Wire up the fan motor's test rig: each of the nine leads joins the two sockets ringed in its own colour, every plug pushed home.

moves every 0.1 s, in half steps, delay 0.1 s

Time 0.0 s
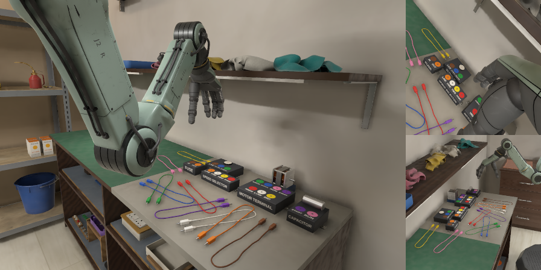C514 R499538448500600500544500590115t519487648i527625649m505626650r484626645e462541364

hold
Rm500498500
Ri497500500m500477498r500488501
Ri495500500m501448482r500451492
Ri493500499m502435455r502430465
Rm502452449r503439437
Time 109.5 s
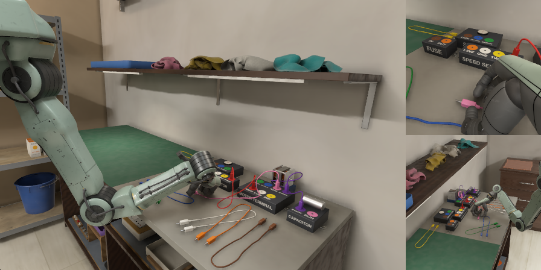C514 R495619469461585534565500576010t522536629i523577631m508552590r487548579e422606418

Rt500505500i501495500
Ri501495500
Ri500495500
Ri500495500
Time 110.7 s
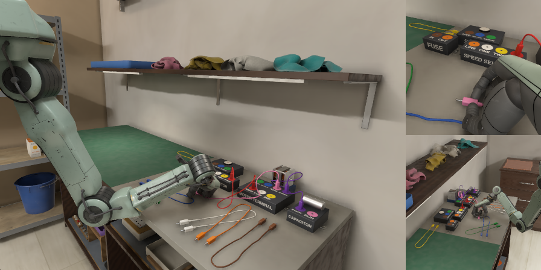C514 R495621469461586534565500576000t523541628i525567630m508551586r487548576e421607418

Rm500500496r500500497
Rm500500496r500501497
hold
R500498500m500500496r500501497
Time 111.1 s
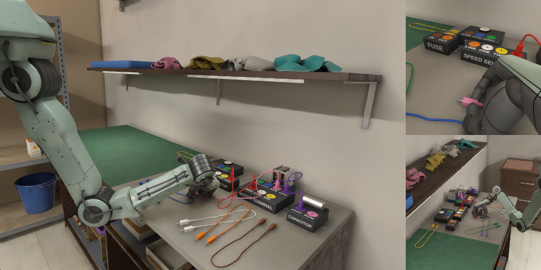C514 R495621469461586534565500576000t523541628i525567631m508552581r487549572e421607418

R500492500501502502500
R501486502501516502500t501508496i502491495m500501497r500501497
R499484503500532500500t500505498i501494497
R497488504500550500500m500502499r500501498
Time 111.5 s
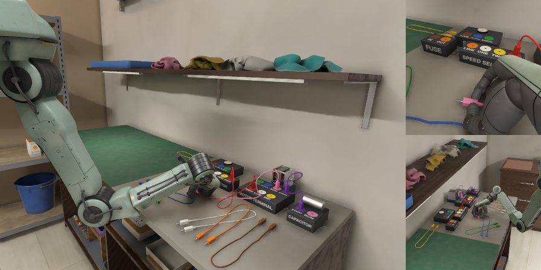C514 R495620469462585536569500572000t522542628i524568631m508552577r487550569e420607418

R496492506500566500500t501506498m500502499r500502499
R497494508500572500500t501507497i502492496m500501499
R496496511499570498500t501509496i502491495
R496498511499568498500t501510496i502490495
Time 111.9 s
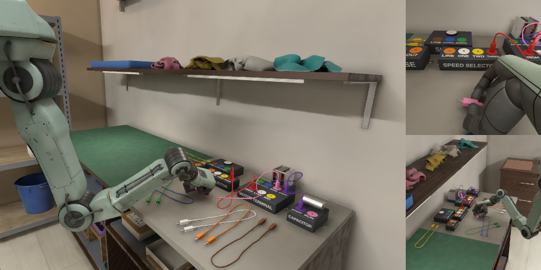C514 R495618471481585549594501534000t522542628i525568631m508554576r487552567e404612418

R497500508500564500500t501511495i502489494
R497502508500558500500
R496502511499556498500
R497504513498556501500
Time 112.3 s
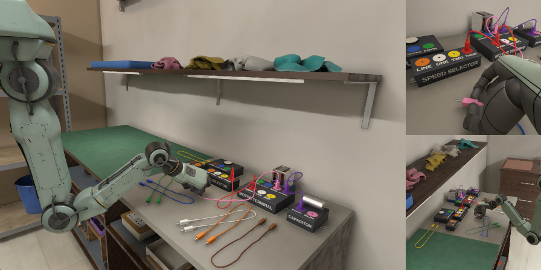C514 R496617473507585552599501486000t522542628i526568631m508554575r487552567e391613418

R497504513500558500500
R497504513500558500500
R496506515498560501500
R497508517498566501500
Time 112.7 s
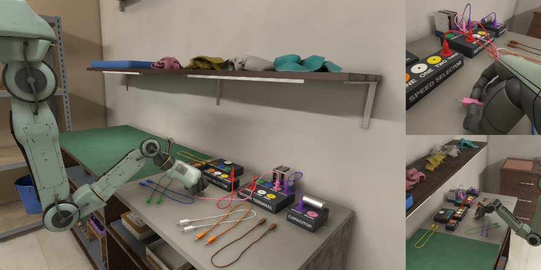C514 R496618475528585544584501445000t522542628i526567631m508554575r487552567e391613421

R499510516498560501500
R499512512498544501500
R499512507498526501500
R499510503t501509496i500490494
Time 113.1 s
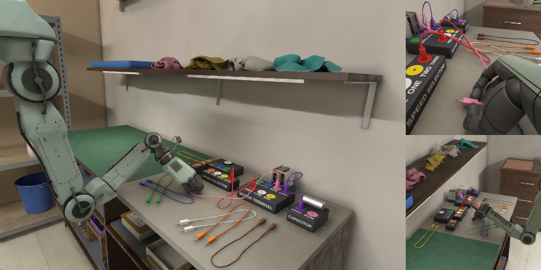C514 R496620477544585528553500415000t522542628i526567631m508554575r487552567e398612430

R500506500501502502500t501508496i501492495m500500501r500499501
Rt501502498i500499497m500499506r500498505
Rt500496500i499507499m500499507r500497510
Rt500494501i499509500m500498510r500499508
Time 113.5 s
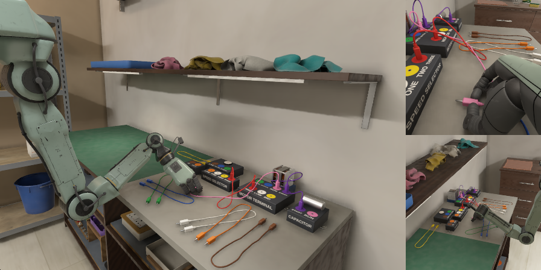C514 R496621478545585526549500413000t523542628i526568631m508554577r487551569e399611432

Rt500493501i498509500m500499509r500499507
Rt500494501i499506500r500499504
Rt499495501i499502500r500499503
Rr500499503
